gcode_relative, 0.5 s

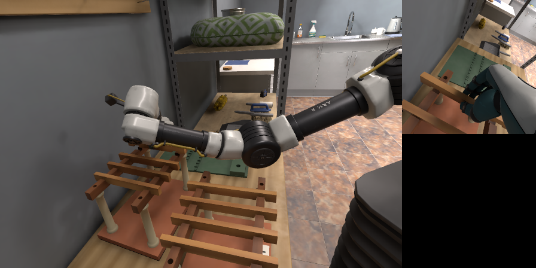R 533 -539 231, 20 -17 -96, -60 -80 2, 8, tips 15 33 124, 21 57 126, 4 56 125, -12 55 122, -27 55 109. Base. Camera 559 104 583, -25 -84 -47, -94 33 -9

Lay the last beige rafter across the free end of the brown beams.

G91 G1 X-0.1 Y-0.6 Z-11.2 A-0.8 B0.1 C0.0 S0.0
